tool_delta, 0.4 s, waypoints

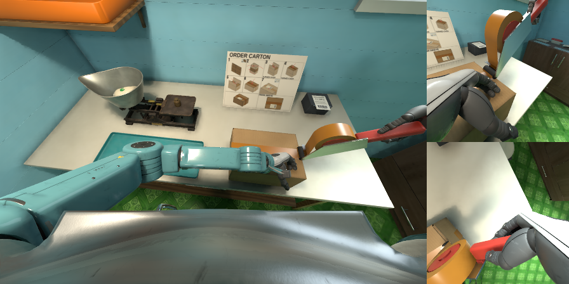R 510 350 245, -76 63 -19, 64 77 -3, 16, tips 17 31 124, 21 63 125, 4 62 125. L 276 501 163, 57 69 -44, -53 -10 -84, 74, tips 15 -2 125, 21 -91 126, 4 -91 125. Base. Head 0 58. Camera 661, 0 85 52, 100 0 0

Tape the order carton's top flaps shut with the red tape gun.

R492542489520499488486t499525490i500484494m501492497 L492502507498499497499t501499499i500500500m496501502 B500500500 E500500
